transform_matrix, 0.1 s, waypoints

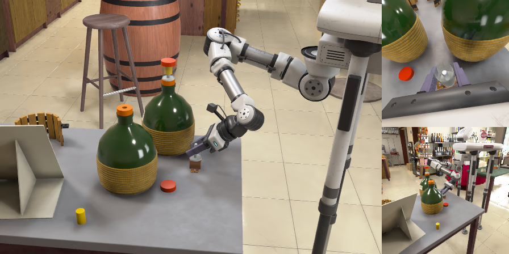R 543 330 62, 77 14 -62, 18 -98 1, 39. Base. Camera 20 1502 819, 37 -81 -47, -91 -42 2
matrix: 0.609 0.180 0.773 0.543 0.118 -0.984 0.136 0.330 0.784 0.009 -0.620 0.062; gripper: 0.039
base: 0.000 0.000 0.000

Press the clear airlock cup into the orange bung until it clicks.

matrix: 0.606 0.180 0.775 0.544 0.112 -0.984 0.141 0.331 0.788 0.002 -0.616 0.066; gripper: 0.034
